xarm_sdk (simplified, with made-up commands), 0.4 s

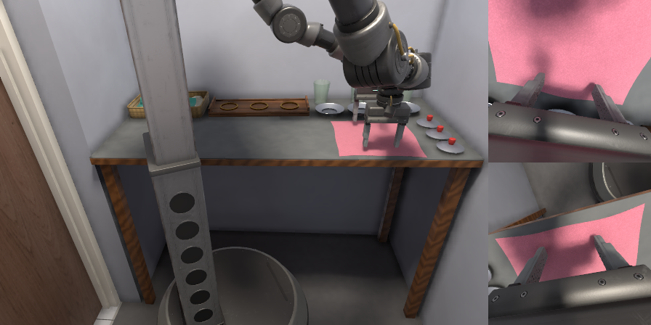R 493 -61 30, -1 0 -100, -90 43 0, 79. L 571 102 30, -1 0 -100, -90 43 0, 80. Base. Camera -156 -756 511, 25 81 -52, 94 -32 -5
right.set_servo_cartesian([493.0, -61.4, 29.6, 179.8, -0.3, -115.4])
right.set_gripper_position(610)
left.set_servo_cartesian([571.4, 102.4, 30.5, 179.7, -0.1, -115.4])
left.set_gripper_position(616)
base.move(0.0, 0.0, 0.0)

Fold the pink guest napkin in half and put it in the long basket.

right.set_servo_cartesian([492.5, -61.4, 16.4, 180.0, -0.1, -115.5])
left.set_servo_cartesian([569.6, 102.6, 16.7, 179.8, -0.1, -115.5])
base.move(0.2, 0.0, 0.0)
